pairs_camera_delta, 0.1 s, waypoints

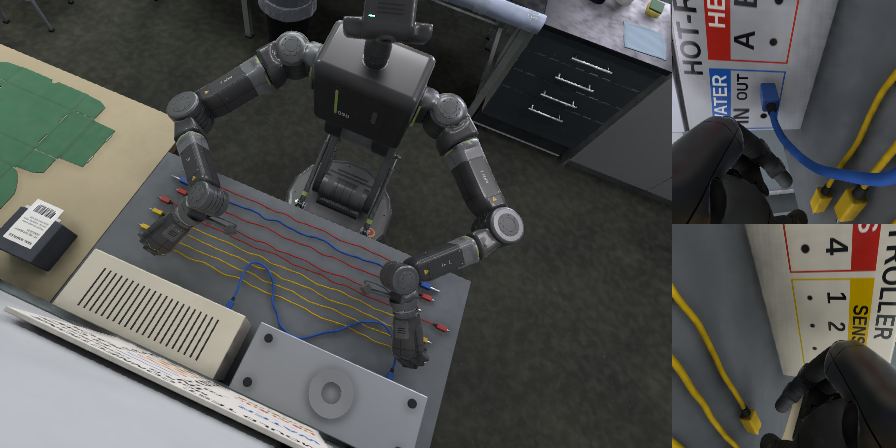R -469 40 930, -73 1 69, -38 82 -42, 10, tips 16 29 124, 15 64 125, 6 44 74, -10 40 66, -22 39 60. L 199 327 885, 54 63 56, 36 -78 52, 10, tips 15 -29 125, 15 -65 125, 6 -43 74, -10 -40 66, -21 -39 59. Base. Camera 951, 12 -41 -90

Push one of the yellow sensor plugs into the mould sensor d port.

R: position x=+0 y=+0 z=+1 rotation rx=+0.0 ry=-0.2 rz=-0.1 grip=+1 thumb thumb_x=+0 thumb_y=+0 thumb_z=+0 index index_x=+0 index_y=-1 index_z=+0 middle middle_x=+0 middle_y=+0 middle_z=+0 ring ring_x=+0 ring_y=+0 ring_z=+0 little little_x=+1 little_y=+0 little_z=-1 | L: position x=+0 y=+0 z=+2 rotation rx=+0.0 ry=+0.2 rz=+0.1 grip=+1 thumb thumb_x=+0 thumb_y=+0 thumb_z=+0 index index_x=+0 index_y=+1 index_z=+0 middle middle_x=+0 middle_y=+0 middle_z=+0 ring ring_x=+0 ring_y=+0 ring_z=+0 little little_x=+0 little_y=+0 little_z=+0 | base forward=+0 left=-1 turn_left=+0.0
